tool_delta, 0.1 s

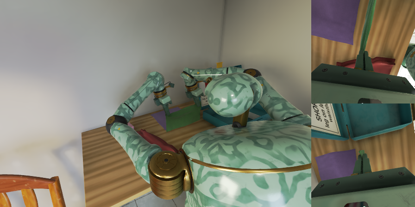R 230 397 853, 32 94 14, 42 0 -91, 2. L 36 394 761, 24 96 11, 42 0 -91, 2. Base. Camera 544, -3 40 92, 100 8 0

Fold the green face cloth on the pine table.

R504488508500500500498 L503489508500500500498 B500500500
